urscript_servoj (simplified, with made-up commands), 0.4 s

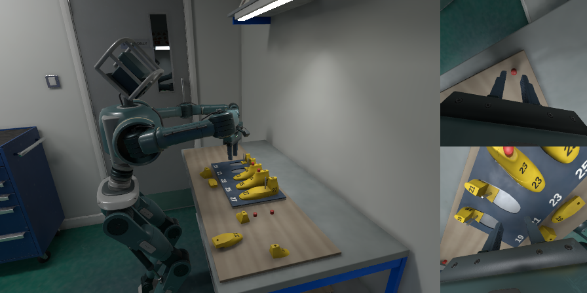R joints 103 24 -103 92 -79 82 -66, 476 -70 108, 1 1 -100, -74 -67 -1, 46. L joints 85 27 -83 40 -96 89 -122, 631 303 55, 0 0 -100, 70 -71 0, 31. Torso joints 366. Base. Camera 69 -1115 579, 29 89 -35, 95 -32 -4
right: servoj([1.7936, 0.4140, -1.7896, 1.6031, -1.3744, 1.4286, -1.1543])
right: rq_move(148)
left: servoj([1.4808, 0.4688, -1.4487, 0.6998, -1.6808, 1.5610, -2.1371])
left: rq_move(184)
set_torso([0.366])
set_base([0.000, 0.000, 0.0000])

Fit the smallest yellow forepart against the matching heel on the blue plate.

right: servoj([1.8543, 0.6435, -1.8843, 2.0284, -1.4301, 1.3403, -0.3135])
left: servoj([1.4794, 0.4689, -1.4491, 0.7005, -1.6816, 1.5591, -2.1365])
set_torso([0.367])
